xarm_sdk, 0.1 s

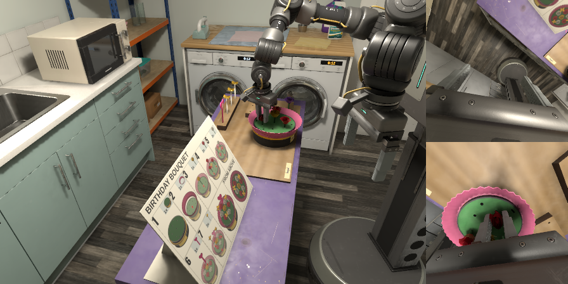R 541 -182 107, -9 -6 -99, 61 -79 0, 23. L 487 405 348, 0 0 -100, 0 -100 0, 110. Camera 831 872 739, -7 -82 -57, -99 11 -4
right.set_servo_cartesian([540.7, -182.1, 107.4, -179.8, 6.3, 37.9])
right.set_gripper_position(180)
left.set_servo_cartesian([486.5, 405.1, 347.9, 180.0, 0.0, 0.0])
left.set_gripper_position(850)

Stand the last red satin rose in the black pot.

right.set_servo_cartesian([540.8, -182.2, 107.3, -179.8, 6.3, 37.9])
right.set_gripper_position(342)
left.set_servo_cartesian([486.7, 404.6, 347.9, 180.0, 0.0, 0.0])
